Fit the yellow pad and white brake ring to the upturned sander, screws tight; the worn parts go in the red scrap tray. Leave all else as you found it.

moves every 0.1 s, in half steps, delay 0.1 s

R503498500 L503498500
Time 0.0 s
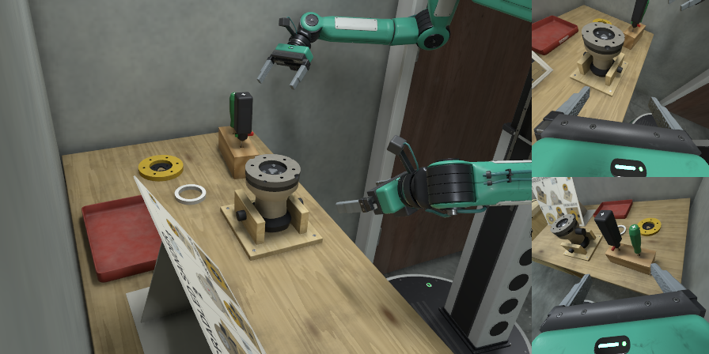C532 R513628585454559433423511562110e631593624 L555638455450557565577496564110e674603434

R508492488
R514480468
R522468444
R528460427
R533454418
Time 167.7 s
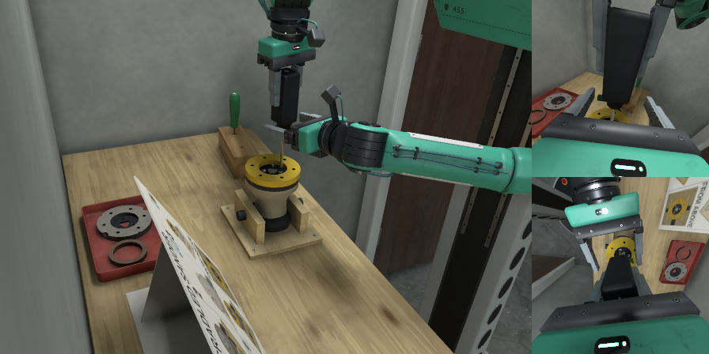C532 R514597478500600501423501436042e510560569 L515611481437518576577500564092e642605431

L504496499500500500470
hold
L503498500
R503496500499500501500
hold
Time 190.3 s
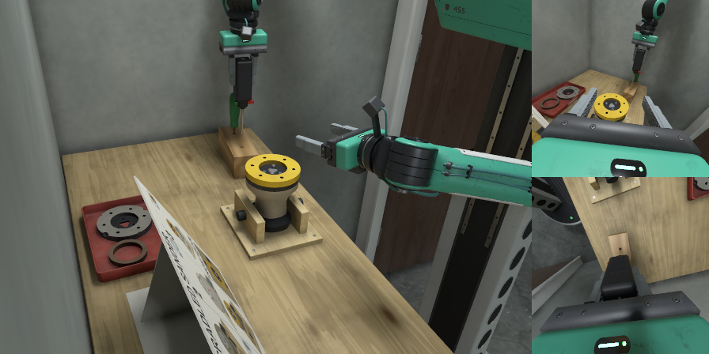C532 R489615547500600501405500469042e506474579 L530608463437517576577500564085e657606420

hold
hold
hold
hold
R504496499
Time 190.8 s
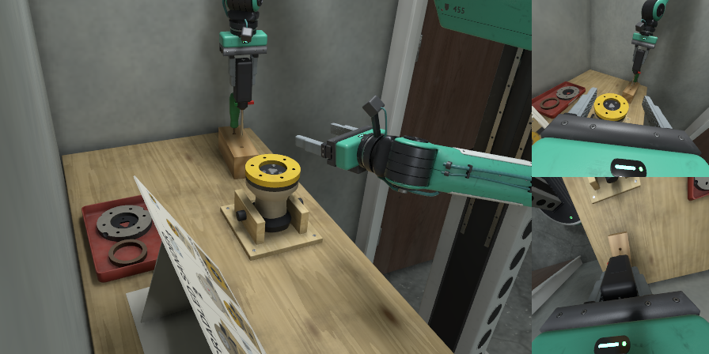C532 R490615547500600501405500469042e506474579 L530608463437517576577500564085e658606420

hold
hold
hold
R503512500
R504528502500502500500
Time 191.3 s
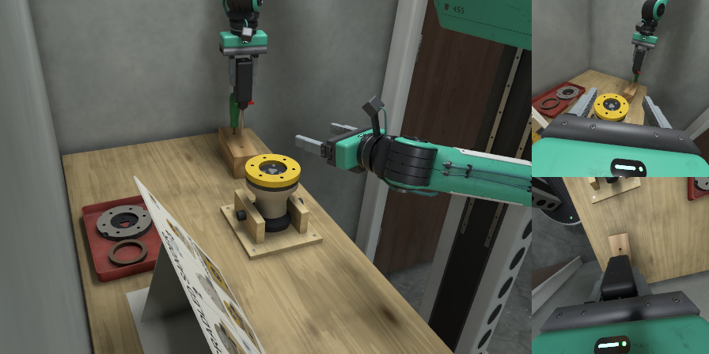C532 R490616547500600501405500469042e506475579 L530608463437517576577500564085e657606420

R504534502
R503532503
R503536500
R504544499
R504554499
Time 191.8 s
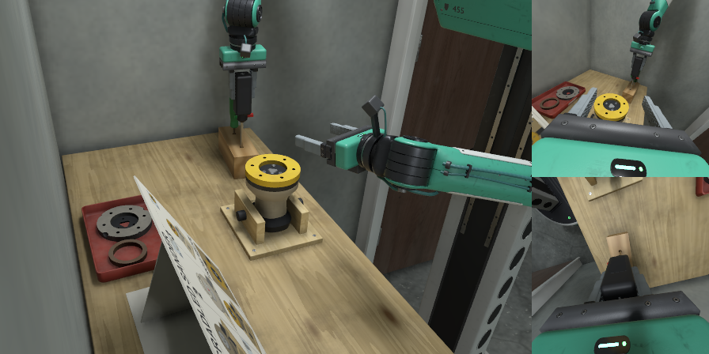C532 R490626547500600500405500470042e505484582 L530608463437517576577500564085e657606420

R504558499
R504546499
R504532499500498500530
R504514499
hold
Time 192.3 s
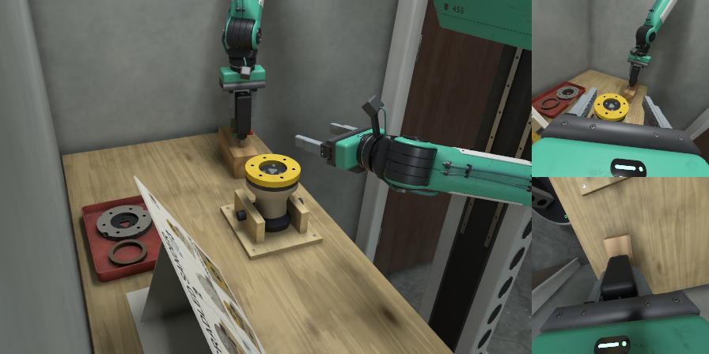C532 R490639547500600501405500469065e505500585 L530608463437517576577500564085e657606420

hold
hold
hold
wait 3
R501498501
R501498501
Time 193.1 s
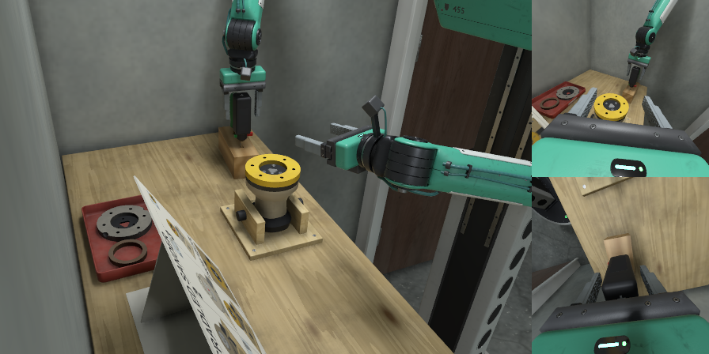C532 R490638547500600501405500469072e505500585 L530608463437517576577500564085e657606420

hold
hold
R504474499 L517494486
R504446499 L532486470
R504422499 L548480455
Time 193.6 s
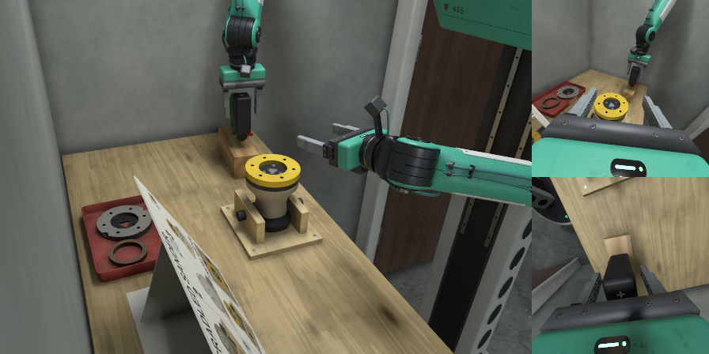C532 R489634547500600501405500469072e505494584 L533607460437517576577500564085e660606418

R506414500500502500518e498408474 L556478448
R508418503e500408470 L550480456
R518432511500500500500 L534486469
R534456528 L517492486
R551474543 L507496496
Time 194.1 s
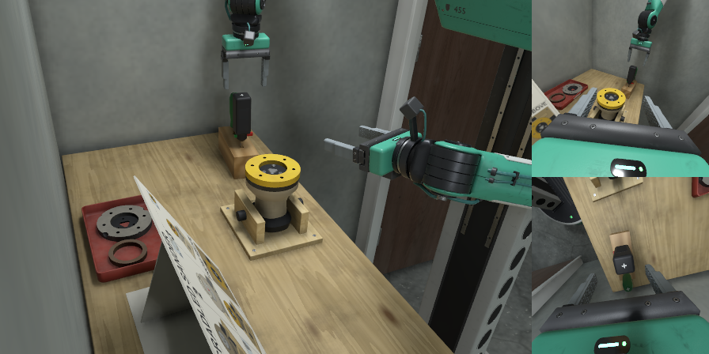C532 R493616550500600501405500469090e506473578 L542603451437517576577500564085e669605412

R554484543
R546488531 L503498500
R526492517
hold
hold
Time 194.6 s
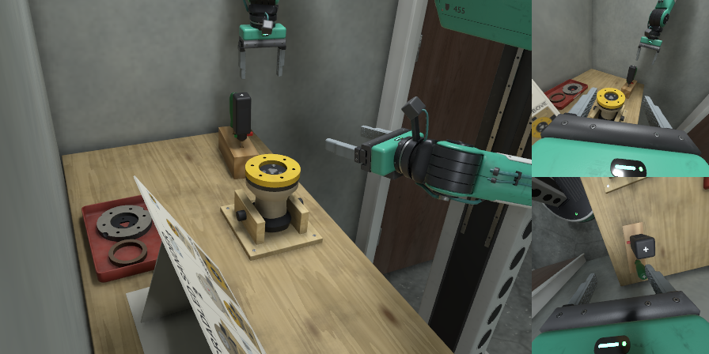C532 R501613557500600501405500469090e510468579 L543603451437517576577500564085e669605412

hold
hold
hold
L504498502
L504498502
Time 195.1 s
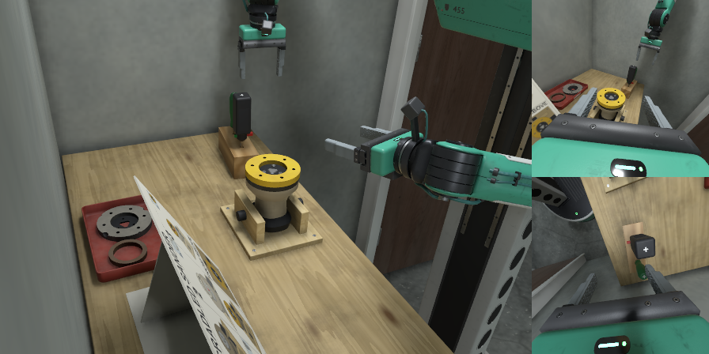C532 R501613557500600501405500469090e510468579 L542603451437517576577500564085e669605412

hold
hold
hold
hold
hold
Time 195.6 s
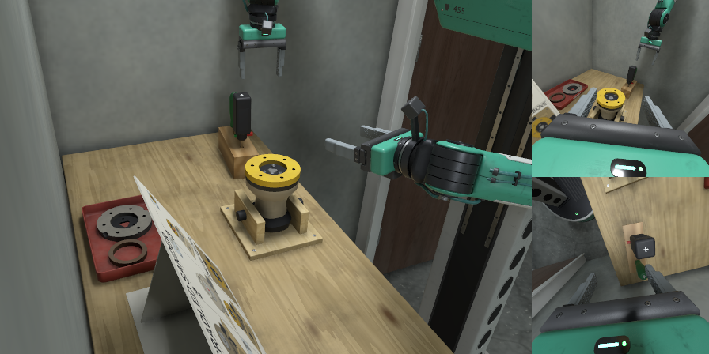C532 R501613557500600501405500469090e510468579 L542603451437517576577500564085e669605412

hold
hold
hold
hold
hold
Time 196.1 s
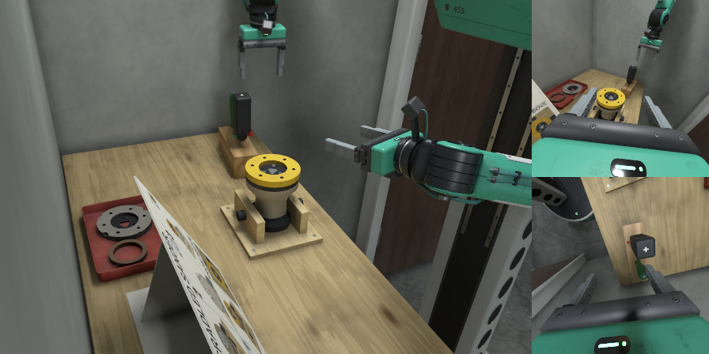C532 R501613557500600501405500469090e510468579 L543603451437517576577500564085e669605412

done
